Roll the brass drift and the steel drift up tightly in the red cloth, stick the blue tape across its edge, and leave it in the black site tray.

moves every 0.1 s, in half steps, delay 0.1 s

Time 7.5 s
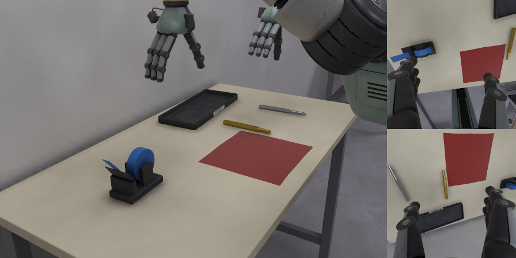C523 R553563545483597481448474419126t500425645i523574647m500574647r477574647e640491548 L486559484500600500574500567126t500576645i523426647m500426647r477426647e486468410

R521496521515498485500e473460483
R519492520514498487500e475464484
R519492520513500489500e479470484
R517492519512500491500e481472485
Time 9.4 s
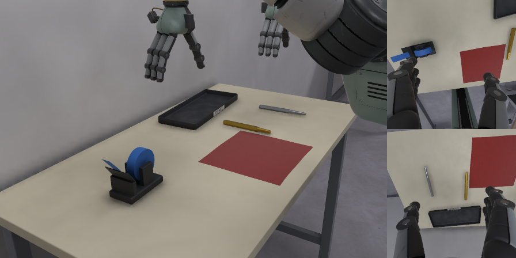C523 R561561554500600500447500415126t500425645i523574647m500574647r477574647e634476541 L486559484500600500574500567126t500576645i523426647m500426647r477426647e486468410

B495484501
B491468502
B487455503
B486450502
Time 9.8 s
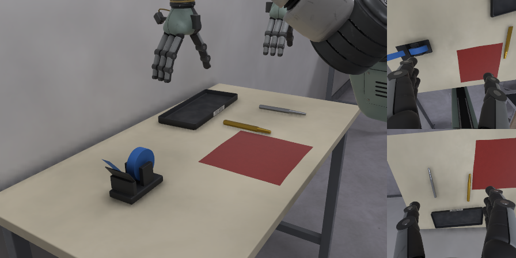C523 R571560559501600500447500415126t500425645i523574647m500574647r477574647e645476547 L495559488501600501574499567126t500576645i523426647m500426647r477426647e497468415

B486450502
B488456502
B491468502
B495483501
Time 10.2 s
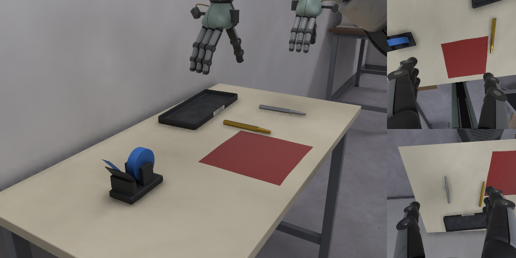C523 R589561569499600499448499415126t500425645i523574647m500574647r477574647e658476554 L514558497499600500574501568126t500576645i523426647m500426647r477426647e512468422

hold
hold
hold
hold
